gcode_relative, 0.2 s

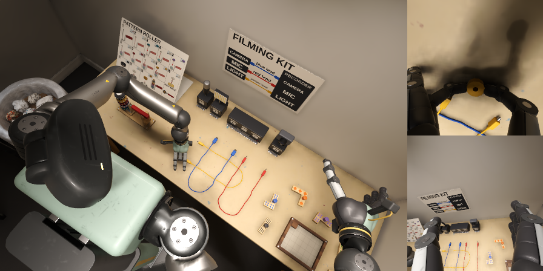R 399 -536 600, 92 9 -39, 2 -98 -20, 126, tips 0 -75 145, 23 74 147, 0 74 147, -23 74 147. L 406 9 2, -1 -1 -100, 90 44 -1, 25, tips 0 23 128, 23 -97 134, 0 -20 129, -23 -97 134. Base. Camera 64 -264 1217, 36 17 -92, 52 -86 4

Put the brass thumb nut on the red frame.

T2 G91 G1 X0.4 Y0.8 Z9.2 A0.1 B0.0 C0.2 S9.8
T2 M100 (index) 0.0 2.1 1.5
T2 M100 (ring) 0.0 2.2 1.6
